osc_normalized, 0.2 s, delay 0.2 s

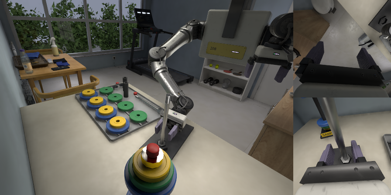R 684 -5 89, 97 5 -22, 5 -100 0, 48. L 383 217 307, 0 0 -100, 34 -94 0, 94. Base. Camera 1082 203 479, -70 -53 -48, -63 78 6

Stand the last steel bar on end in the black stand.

[-0.019, -0.003, 0.003, 0.000, 0.000, 0.000, -0.03, 0.000, 0.000, 0.000, 0.000, 0.000, 0.000, -1.00, 0.000, 0.000, 0.000]
